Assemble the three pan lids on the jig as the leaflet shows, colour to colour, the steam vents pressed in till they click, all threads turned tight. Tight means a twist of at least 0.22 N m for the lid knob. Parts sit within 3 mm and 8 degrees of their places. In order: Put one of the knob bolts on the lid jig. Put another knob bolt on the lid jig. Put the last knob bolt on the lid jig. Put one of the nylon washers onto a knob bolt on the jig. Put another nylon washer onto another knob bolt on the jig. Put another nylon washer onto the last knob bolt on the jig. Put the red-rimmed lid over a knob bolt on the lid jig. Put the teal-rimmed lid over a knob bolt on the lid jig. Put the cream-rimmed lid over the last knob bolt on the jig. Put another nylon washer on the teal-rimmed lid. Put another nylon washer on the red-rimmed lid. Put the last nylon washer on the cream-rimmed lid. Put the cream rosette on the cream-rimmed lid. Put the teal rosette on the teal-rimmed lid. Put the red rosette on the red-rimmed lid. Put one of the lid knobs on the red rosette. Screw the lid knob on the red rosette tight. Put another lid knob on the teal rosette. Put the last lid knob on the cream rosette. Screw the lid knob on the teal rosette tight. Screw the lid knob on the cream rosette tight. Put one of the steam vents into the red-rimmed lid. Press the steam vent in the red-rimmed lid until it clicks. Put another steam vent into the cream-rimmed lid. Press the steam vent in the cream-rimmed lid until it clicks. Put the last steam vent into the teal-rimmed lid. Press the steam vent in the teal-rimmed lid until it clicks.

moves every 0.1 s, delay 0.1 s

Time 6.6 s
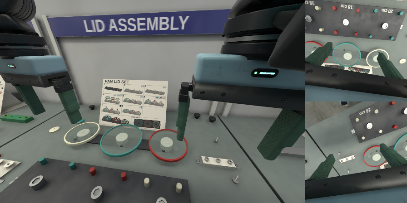C527 R528536276500600499404500528110e597503249 L444536298500600500404500527110e381495256 E516527

hold
B500502501
B499506502
B498511505
B497516507
B496522509
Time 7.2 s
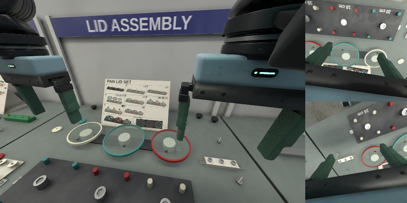C527 R528536276500600499404500528110e597503249 L444536298500600500404500527110e382495256 E516527

B495526511
B494530513
B494532514
B494534514
B493535515
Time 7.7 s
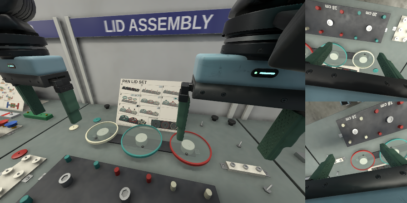C527 R528536276500600499404500528110e599503248 L444536298500600500404500527110e383495256 E516527

B493536515
B493535515
B493533515
B494531514
B495528512
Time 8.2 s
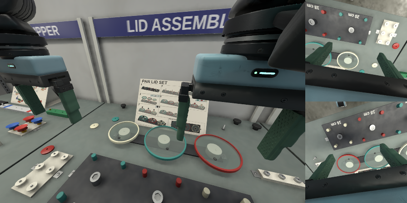C527 R528536276500600499404500528110e599503248 L445536298501600500404501527110e383495256 E516527

B496524510
B496519508
B497514506
B499509504
hold
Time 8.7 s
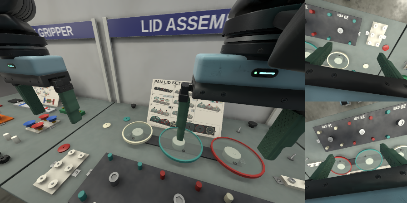C527 R529536276500600499404500528110e597503249 L445536298501600500404501527110e382495256 E516527

hold
hold
hold
hold
hold
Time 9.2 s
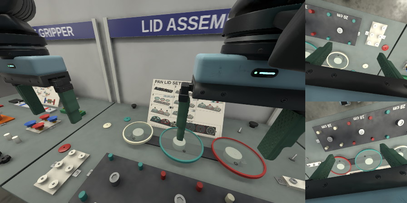C527 R528536276500600499404500528110e596503249 L444536298500600500404500527110e381495256 E516527

hold
hold
hold
R500495499e499508510 L500495500e501493496
R500486499e497512518 L500487499e502483493
R500479500501500500500e494508519 L500479499501500500500e503475491
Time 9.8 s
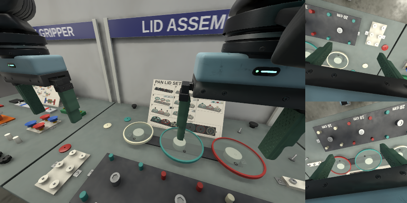C527 R529535276500600499404500528110e597505251 L445535298501600500404500527110e382495256 E516527

R500474500e492502515 L500474499e503472491
R499474499e492494509 L500473499e504472492
R500477499e495486502 L500477500e503475494
R500480500e498482498 L500480500e502477496
R500482500e499481497 L500481500e501477496
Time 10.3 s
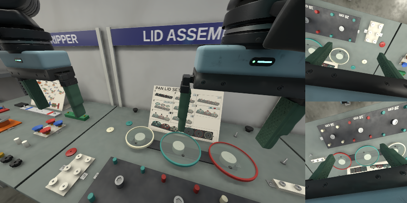C527 R529533280500600500404500528110e594516261 L446534301501600501404500527110e384493255 E516527

R500483501e500481496 L500483501e502476496
R501489502e501485496 L500489501e502477498
R501497502499500500500e502493499 L501497502499500500500e501486501
hold
hold
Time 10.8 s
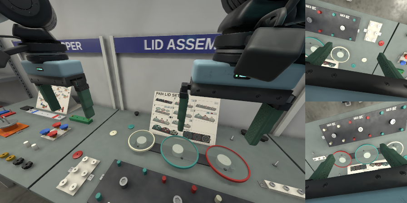C527 R531539285500600499404501528110e595518263 L447539306500600500404500527110e387492258 E516527

hold
hold
E498502
L500500500 E485518
E463544
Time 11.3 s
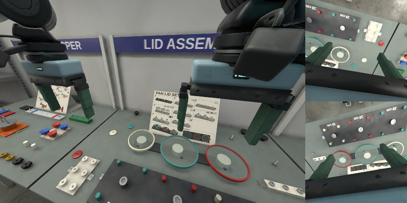C527 R531538284500600499404501527110e595518264 L446538306500600500404500526110e386492258 E516527

E444567
E439572
E453555
hold
hold
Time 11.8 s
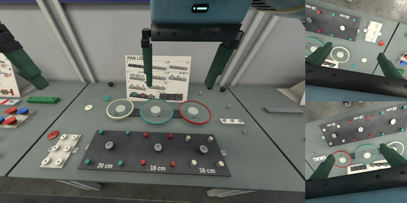C545 R514530292501600499400501502110e582511289 L428531292500600500400500501110e382485230 E501544

hold
hold
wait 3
L499500500
L497500500500499500500
L493499500501498500500
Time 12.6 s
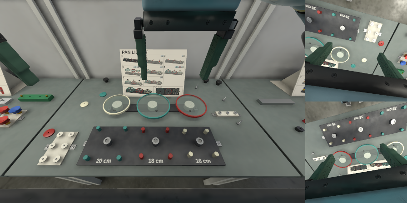C546 R513530293501600499400501500110e581510291 L426530290500600500400500499110e381484227 E500546

L489499500501497500500
L485499500502496499500e494504490
L481500499502496499500e493505486
L477500498502495499500e491508485
L474501498503493499500e489511485
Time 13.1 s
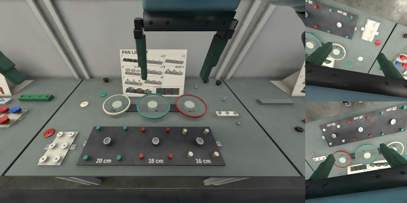C546 R513530293501600499400501500110e581510291 L418530290502600503400502492110e379486223 E500546

L471503498503493498500e488512483
L469505497503493498500e487515483
L468507496502492498500e486518483
L467510495502492497500e486520483
L467512495502493496500e486522483
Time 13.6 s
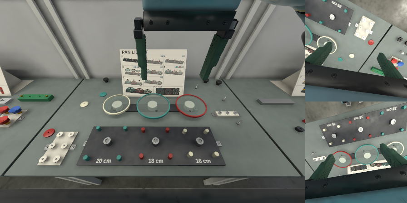C546 R513530293501600499400501500110e581510291 L401533288505600508403507478110e371494214 E500546

L468515495502494496500e486525485
L470519495501494496500e485528488
L473523496500494496500e486529490
L477526498500495496500e487529493
L481528499500497496500e488531496
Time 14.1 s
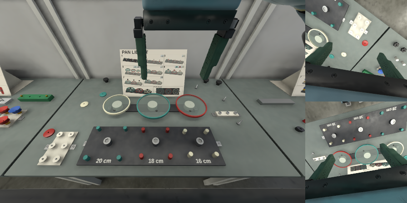C546 R513530293501600499400501500110e581510291 L385543285513598512407516467110e363509207 E500546

L485529501499499496500e488532500
L489531504499500496500e490531505
L493531507499501497500e491531508
L498531508498502498500e492531512
L502529510498503499500e494528516
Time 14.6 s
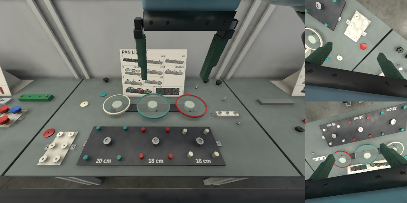C546 R513530293501600499400501500110e581510291 L379560287520597510408522467110e357526208 E500546

L505528512498505499500e496524519
L508526514498506500500e496523521
L510523515499506501500e498518522
L512520516499506502500e500514523
L513519515498507503500e501513524
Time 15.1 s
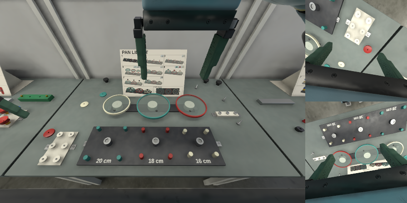C546 R513530293501600499400501500110e581510291 L383574295521598505406522475110e355539218 E500546

L513515515499507504500e501511524
L512512514499507505500e502508523
Re501500499 L512510514499507505500e503502522
L511508514500506506500e503499521
L510506513500506506500e503498519
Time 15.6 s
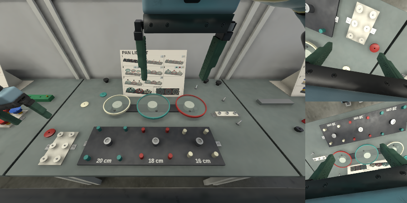C546 R513530293501600499400501500110e581510291 L389582303514599500402514487110e356544231 E500546

L508504511500506506500e503498515
L506503509500505505500e503497513
L506503507500504504500e503496512
L504501507500503504500
L503500506501503504500
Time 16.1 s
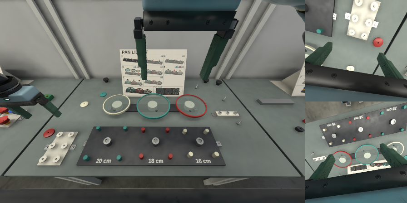C546 R513530293501600499400501500110e581509290 L393583308504600499400504497110e358542239 E500546

L502500504500502503500
L502501502
L501501501500501501500
hold
hold
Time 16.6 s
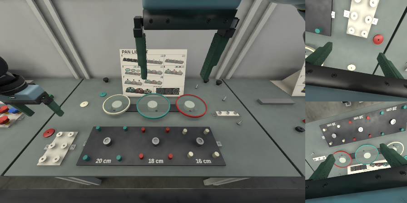C546 R513529293501600499400501500110e581509290 L394583309499600499400499500110e359542242 E500546

R511507500500500500460e517498495 L499500497500500500460
R524515499500500500460e535495488 L499500495500500500460
R537521498500500500460e547494481 L499501494500500500460
R544525498500500500460e553496475 L499501492500500500460
R547527498500500500467e554504474 L497501491500500500467
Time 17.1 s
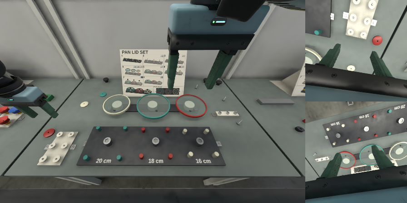C546 R525537292501600499400501500066e593508286 L394584307499600500400499500066e359542241 E500546

R548527498e549515477 L497501490
R548528499e544523479 L497502489
R548529500e541527478 L496503487
R547528501e540527474 L496503487
R547528502e536526471 L496504486
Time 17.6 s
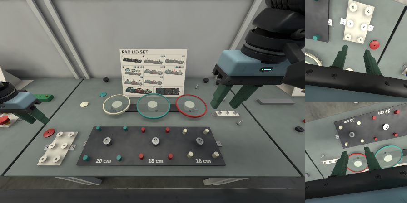C546 R551552291500600499400500500040e619517273 L392585301499600500400499500040e357542234 E500546

R548528501 L496505487
R548527500500501500500 L496504488500499499500
R548527497 L497504489
R547528495 L497504490500500500500
R547528494 L497504491
